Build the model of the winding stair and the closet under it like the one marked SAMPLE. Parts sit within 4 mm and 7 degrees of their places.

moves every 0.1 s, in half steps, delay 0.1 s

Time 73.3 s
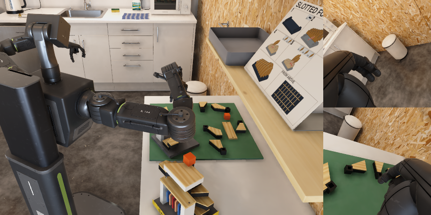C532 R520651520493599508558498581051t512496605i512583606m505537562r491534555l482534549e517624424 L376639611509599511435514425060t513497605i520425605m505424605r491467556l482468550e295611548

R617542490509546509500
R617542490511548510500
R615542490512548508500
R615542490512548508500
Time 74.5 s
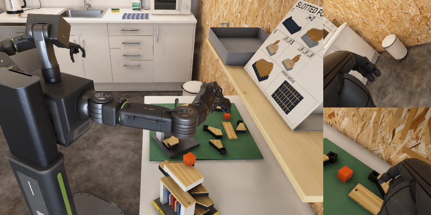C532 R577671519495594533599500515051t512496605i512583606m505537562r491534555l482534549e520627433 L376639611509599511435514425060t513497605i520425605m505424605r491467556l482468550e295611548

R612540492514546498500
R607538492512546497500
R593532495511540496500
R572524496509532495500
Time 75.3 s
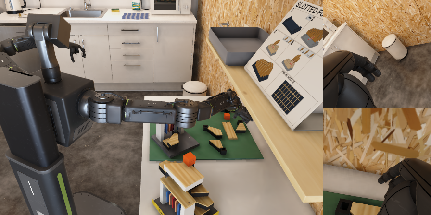C532 R605681518510589544597501476051t512496605i512583606m505537562r491534555l482534549e522632453 L377639611509599511435514425060t513497605i520425605m505424605r491467556l482468550e295611548

hold
hold
hold
hold
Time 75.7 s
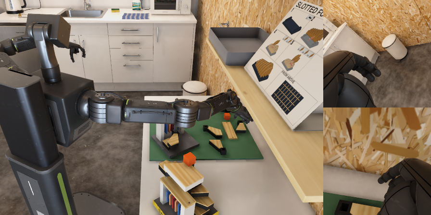C532 R605681518511589544597500475051t512496605i512583606m505537562r491534555l482534549e522632453 L376639611509599511435514425060t513497605i520425605m505424605r491467556l482468550e295611548

R500496500
hold
hold
R498498499
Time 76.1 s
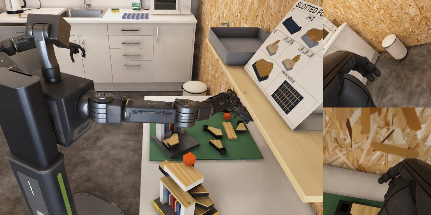C532 R605681518511589544597500475051t512496605i512583606m505537562r491534555l482534549e522632453 L376639611509599511435514425060t513497605i520425605m505424605r491467556l482468550e295611548

hold
hold
Rt500499500i501500500m500500501
Rt500498500i502502500m499501510
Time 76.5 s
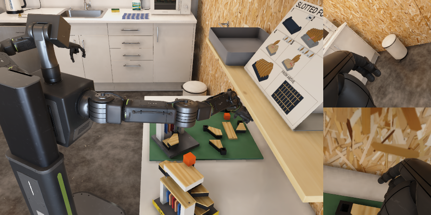C532 R605681518511589544597500475051t512496605i512583606m505537562r491534555l482534549e522632453 L376639611509599511435514425060t513497605i520425605m505424605r491467556l482468550e295611548

Rt500496499i505504499m499510527
Rt501495499i506506499m499535540
Rt501495499i506504499m501546533
Ri503504499m501542515
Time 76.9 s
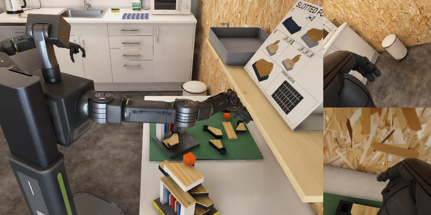C532 R605681518511589544597500475060t512493604i517585606m504546590r491534555l482534549e522632453 L376639611509599511435514425060t513497605i520425605m505424605r491467556l482468550e295611548

Rm501525502
hold
hold
hold
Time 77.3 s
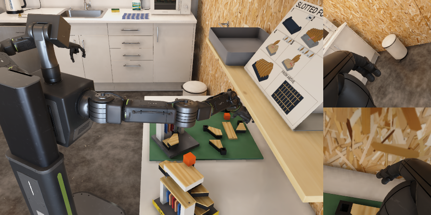C532 R605681518511589544597500475081t513490603i520589604m505588605r491534555l482534549e522632453 L376639611509599511435514425060t513497605i520425605m505424605r491467556l482468550e295611548

R496516498t499506502i500498501m500499500l501499501
R495534497t499509501i500495501m500495500
R495554497
R496560498501502498500t500505500i500495500m500495500
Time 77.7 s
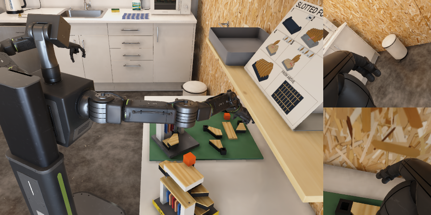C532 R605683518511589544597500475081t513494604i520587605m505588605r492534555l482533550e522632454 L376639611509599511435514425060t513497605i520425605m505424605r491467556l482468550e295611548

R496556498t500504500i500496500m500495500
R496544500t500505500i500496500m500495500
R496526498500500500500i500495500m500495500
R498512499t500505500m500495500
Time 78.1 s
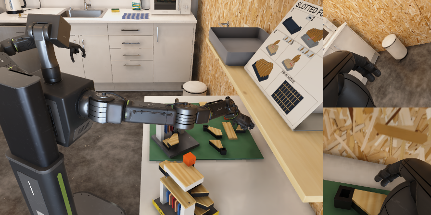C532 R605693518512589544597500475067t512501605i520580605m505581605r492534555l482533550e522636455 L376639611509599511435514425060t513497605i520425605m505424605r491467556l482468550e295611548

Rt500505500i500496500m500495500
Rt500505500i500495500m500495500
Rt500505500m500495500
Rt500504500i500495500m500495500
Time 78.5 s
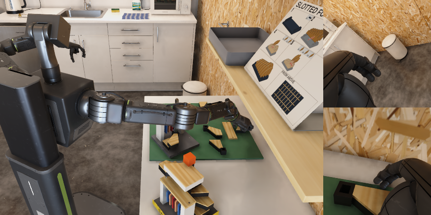C532 R605694518512589544597500475056t512506604i520575605m505575605r492534555l482533550e522637456 L376639611509599511435514425060t513497605i520425605m505424605r491467556l482468550e295611548

Rt500504500i500495500m500495500
Rt500504500i500495500m500495500
Rt500504500i500495500m500495500
Rt500504500i500495500m500495500
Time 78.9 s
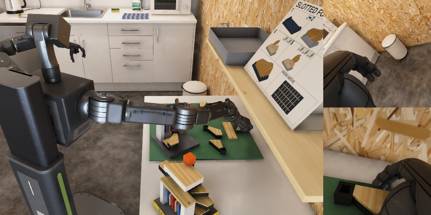C532 R605694518512589544597500475045t512511604i519569605m505569605r492534555l482533550e522637456 L376639611509599511435514425060t513497605i520425605m505424605r491467556l482468550e295611548

Rt500504500i500495500m500495500
Rt500504500i500495500m500495500
Rt500504500i500495500m500495500
Rt500504500i500495500m500495500
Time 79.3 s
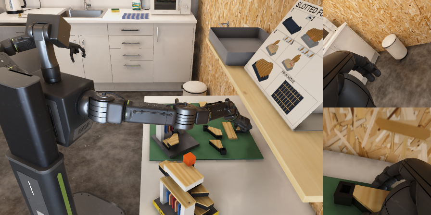C532 R605694518512589544597500475035t512516605i519563605m505563605r492534555l482533550e522637456 L376639611509599511435514425060t513497605i520425605m505424605r491467556l482468550e295611548

Rt500499500i500495500m500499500
Rt500499500i500495500
Ri500495500
Rt500503500i500499500m500498500
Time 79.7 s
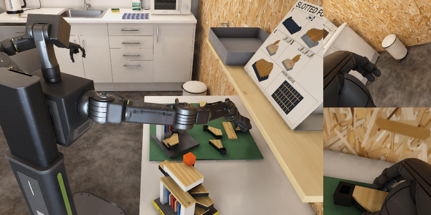C532 R605694518512589544597500475031t512516605i520557606m505561606r492534555l482533550e522637456 L376639611509599511435514425060t513497605i520425605m505424605r491467556l482468550e295611548

Rt501510499i500498499m500496499r500500499l500500499
Rt501513498i500497499m500495499r500500497l500500498
Ri500495498m500495498
Rt501512497i499494498m500493498l501500498
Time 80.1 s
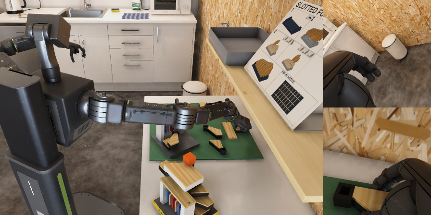C532 R605694518512589544597500475028t513518605i520557605m505560606r492534554l482533549e522637456 L376639611509599511435514425060t513497605i520425605m505424605r491467556l482468550e295611548

Rt501514496i499493498m500492497r500500498l501501498
Rr500500498
Rt501516496i499492498m500491497r500500498l500500498
Rr500500498l500500498
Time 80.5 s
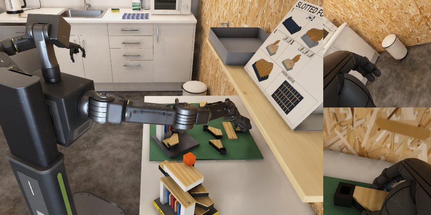C532 R605694518512589544597500475027t513518604i520556605m505560605r492534552l483533547e522637456 L376639611509599511435514425060t513497605i520425605m505424605r491467556l482468550e295611548

Rt501517496i499491498r500500498
Rr500500498l500500498
R496494498r500501498l500501498
R498480499t501518496
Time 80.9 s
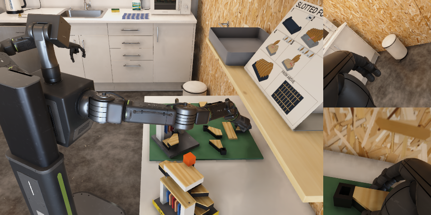C532 R605694518512589544597500475027t513518604i520555605m506559605r492534549l482533545e522637456 L376639611509599511435514425060t513497605i520425605m505424605r491467556l482468550e295611548

R494460499m499491497
R473442510500494500500t502519495r500501499l500501499
R448428522500488500500m499490497
R420428535500482500500t502520495i499491497e502464448
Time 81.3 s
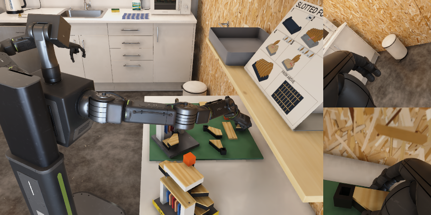C532 R604690518511589544597500475026t513518604i520555605m505559605r492535548l482535543e522635454 L377639611509599511435514425060t513497605i520425605m505424605r491467556l482468550e295611548

R402430545500478500500t502521494i499490497m500489497r499501499
R390434551500476500500
R387436553502476501500
R385436552502476501500i498490497
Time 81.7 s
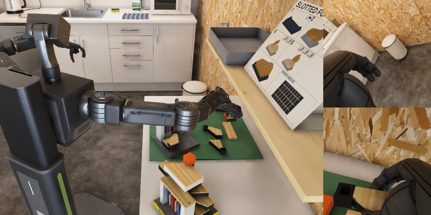C532 R590679525507589545599499486026t513518604i520555605m506559605r491536547l482535543e522630445 L376639611509599511435514425060t513497605i520425605m505424605r491467556l482468550e295611548

R385438552502474501500
R385438552500474500500
R387436553499474502500
R387436553499474502500
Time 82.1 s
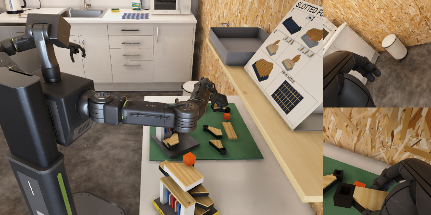C532 R574670532502589546600499497026t513518604i520555605m506559605r491536547l482535542e522628441 L376639611509599511435514425060t513497605i520425605m505424605r491467556l482468550e295611548

R386436555499474502500e503482517 Le500500500
R384438554500474500500e502480523
R385438552500474500500
R385438552502474501500
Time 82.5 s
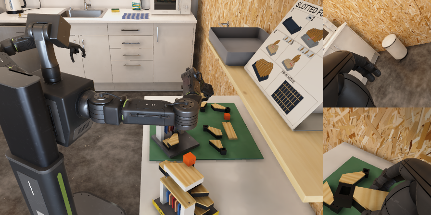C532 R553659542495589545599499513026t513518604i520555605m506559605r491536547l482535542e522625443 L376639611509599511435514425060t513497605i520425605m505424605r491467556l482468550e295611548

R387436553501474503500
R387436553501474503500
R387438553499474502500
R387438553500474500500e498466556
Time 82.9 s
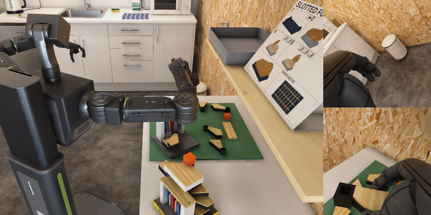C532 R535649550488589544596500526026t513518604i520555605m506559605r491536547l482535542e522623449 L376639611509599511435514425060t513497605i520425605m505424605r491467556l482468550e295611548

R387438553500476500500e494448561
R388438551500476500500e488432558
R388436551500476500500e482420558
R388438551500476500500e476414557
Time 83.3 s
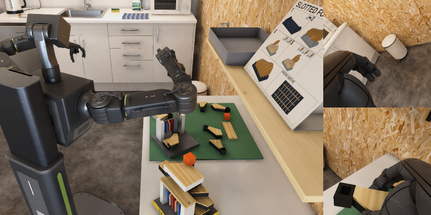C532 R516639559482589542592500540026t513518604i520555605m506559605r491536547l482535542e522616458 L376639611509599511435514425060t513497605i520425605m505424605r491467556l482468550e295611548

R390436551500476500500e470416559
R390438551500476500500e465422561
R396440549500476500500e462428557
R413450541502480501500e466444550
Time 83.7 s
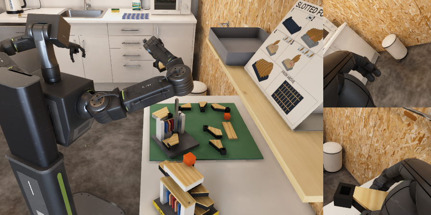C532 R498629567477589539586500551026t513518604i520555605m506559605r491536547l482535542e517602468 L376639611509599511435514425060t513497605i520425605m505424605r491467556l482468550e295611548

R433462531502484501500e473462540
R459476516
hold
hold
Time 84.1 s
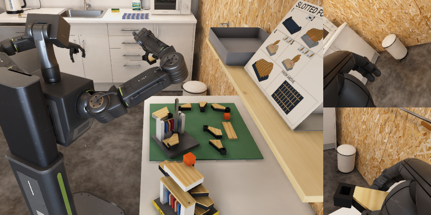C532 R486623572474589537581499559026t513518604i520555605m506559605r491536547l482535542e512594475 L376639612509599511435514425060t513497605i520425605m505424605r491467556l482468550e295611548

hold
hold
hold
hold
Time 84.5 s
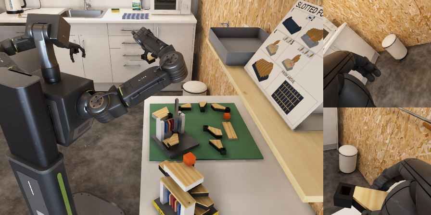C532 R484622573473589537580499560026t513518604i520555605m506559605r491536547l482535542e512594475 L376639611509599511435514425060t513497605i520425605m505424605r491467556l482468550e295611548

hold
R502500496
hold
hold
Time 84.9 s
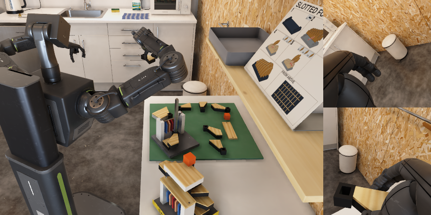C532 R484622573473589537580499560026t513518604i520555605m506559605r491536547l482535542e512594475 L376639611509599511435514425060t513497605i520425605m505424605r491467556l482468550e295611548

hold
B498499495
B493497483
B486495467
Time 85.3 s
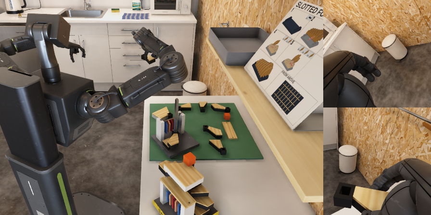C532 R485622573473589537580499560026t513518604i520555605m506559605r491536547l482535542e512594474 L377639612510599511435514425060t513497605i520425605m505424605r491467556l482468550e295611548

B480494451
B475492438
B471491430
B470490427
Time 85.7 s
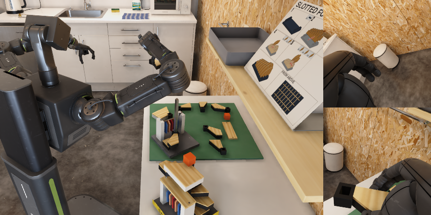C532 R497622552478589540587499549026t513518604i520555605m506559605r491536547l482535542e512594451 L395639604511599509426514434060t513497605i520425605m505424605r491467556l482468550e306611552

B471491429
B473492435
B477493445
B483494458
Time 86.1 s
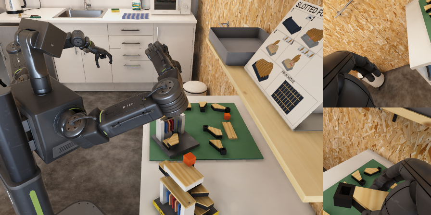C532 R512622516486589544595500531026t513518604i520555605m506559605r491536547l482535542e505594414 L422639588512599507414514451060t513497605i520425605m505424605r491467556l482468550e324611555

B490496474
B496498488
R499500502 B500495487
B501488474
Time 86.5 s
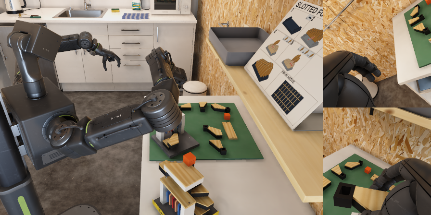C532 R515622499490589545597499522026t513518604i520555605m506559605r491536547l482535542e500594399 L432639579513599506410514458060t513497605i520425605m505424605r491467556l482468550e333610555

B499479456
B498473442
B497469432
Rt503521494m499489496 B497468427
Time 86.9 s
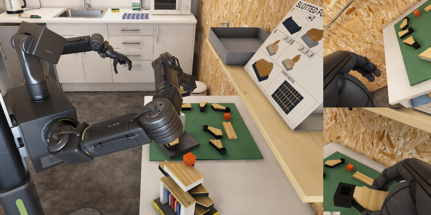C532 R526622479495589545599499511026t513518604i520555605m506559605r491536547l482535542e500595380 L452639568514599504406514468060t513497605i520425605m505424605r491467556l482468550e351610554

B497468427
B498470432
B498473441
B499478453
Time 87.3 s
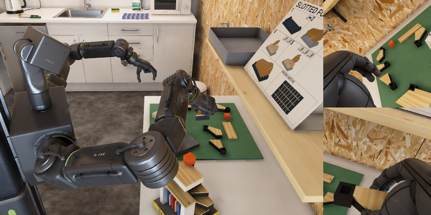C532 R539622438505589546600499491026t514518604i520555605m505559605r491536547l482535542e494594347 L485639539514599502402514488060t513497605i520425605m505424605r491467556l482468550e383611547

B499486468
B500494485
hold
hold
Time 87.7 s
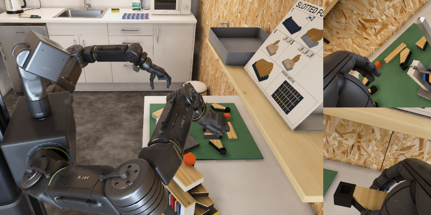C532 R543622416509589545598500481026t514518604i520555605m505558605r491536547l482535542e488594331 L500638522514599501401514498060t513497605i520425605m505424605r491467556l482468550e398611541

hold
hold
Rt501522494i499491497
hold
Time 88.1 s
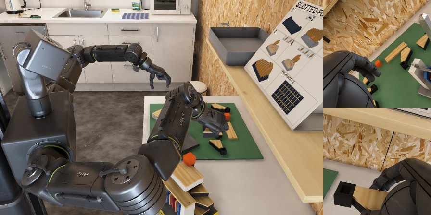C532 R543622418509589545598499481026t514518604i520555605m505558605r491536547l482535542e488594331 L499639524514599500401514498060t513497605i520425605m505424605r491467556l482468550e398611542

hold
hold
hold
hold
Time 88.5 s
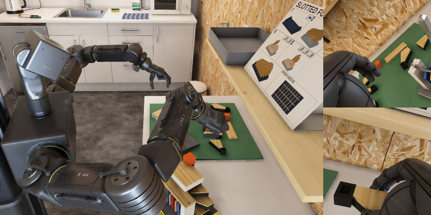C532 R543622417509589545598499481026t514518604i520555605m505559605r491536547l482535542e488594331 L499639524514599500401514498060t513497605i520425605m505424605r491467556l482468550e398611542

R497498501
R493500515500496500500
R488502534500492500500t500521494
R479504563500486500500
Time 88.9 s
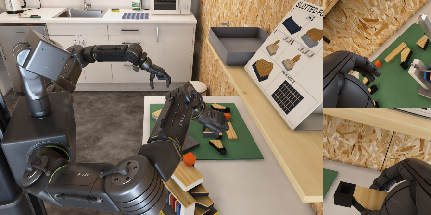C532 R543622418509589545598499481026t514518604i520555605m505559605r491536547l482535542e489594332 L499639524514599500401514498060t513497605i520425605m505424605r491467556l482468550e398611542

R472506588500482500500
R466508610500478500500e526488576
R464510620500476500500e525488584
R462508624500474500500e523490588
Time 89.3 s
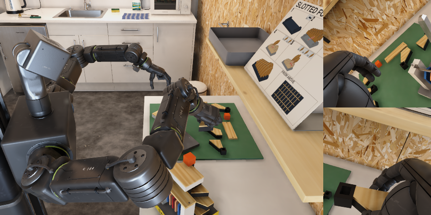C532 R539623430505589545600500490026t513518604i520555605m505559605r491536547l482535542e492593340 L499639524514599500401514498060t513497605i520425605m505424605r491467556l482468550e398611542

R462508624501474498500e521496592
R463508622503474499500e520500595
R463510622503474499500e514502597
R463510622502474501500
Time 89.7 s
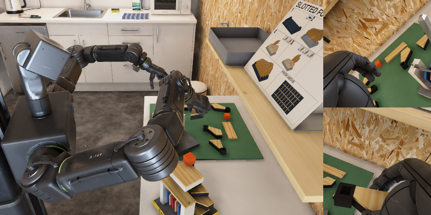C532 R532625451498589545600499504026t513518604i520555605m505559605r491536547l482535542e495592355 L499639524514599500401514498060t513497605i520425605m505424605r491467556l482468550e398611542

R463510622500474500500
R464508620500474500500
R465508614501476498500
R473516587503482499500e498516576
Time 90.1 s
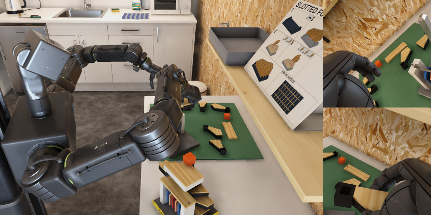C532 R526627471491589544598500519026t513518604i520555605m505559605r491536547l482535542e496593371 L499639524514599500401514498060t513497605i520425605m505424605r491467556l482468550e398611542

R481524555503488499500
R491520524
R495512506
hold
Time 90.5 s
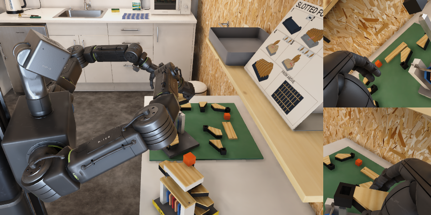C532 R522630483488589544596500527026t513518604i520555605m505559605r491536547l482535542e496595381 L499639524514599500401514498060t513497605i520425605m505424605r491467556l482468550e398611542

hold
R499498497
hold
hold
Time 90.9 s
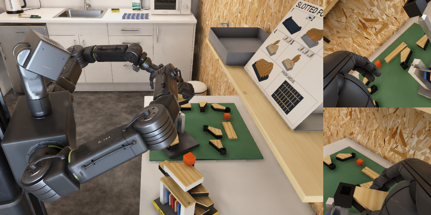C532 R522631483488589544596500527026t513518604i520555605m505559605r491536547l482535542e496596381 L499639524514599500401514498060t513497605i520425605m505424605r491467556l482468550e398611542

hold
hold
hold
hold
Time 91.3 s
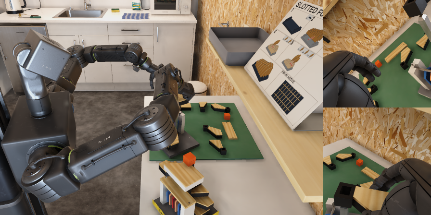C532 R522631483488589544596500527026t513518604i520555605m505559605r491536547l482535542e496596381 L499639524514599500401514498060t513497605i520425605m505424605r491467556l482468550e398611542

hold
hold
R499504497496500498500
R499510497494500499500
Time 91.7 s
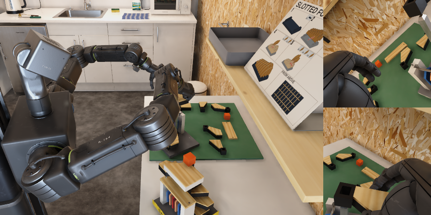C532 R522631483488589544596500527026t513518604i520555605m505559605r491536547l482535542e496596381 L499639524514599500401514498060t513497605i520425605m505424605r491467556l482468550e398611542

R497516496494500499500
R497518496
R497520496
R499518497
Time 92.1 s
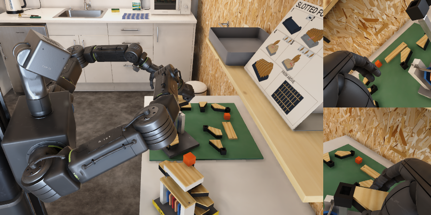C532 R522633483488590541596500527026t513518604i520555605m505559605r491536547l482535542e496596382 L499639524514599500401514498060t513497605i520425605m505424605r491467556l482468550e398611542

R499514497
hold
hold
hold
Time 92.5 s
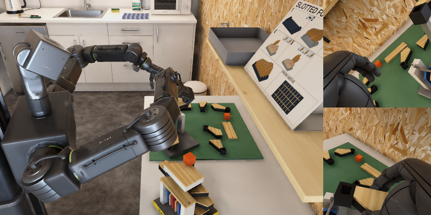C532 R522635483488590541596500527026t513518604i520555605m505559605r491536547l482535542e496597382 L499639524514599500401514498060t513497605i520425605m505424605r491467556l482468550e398611542

hold
R496514498498500499500
R496532498496500498500
R496552498
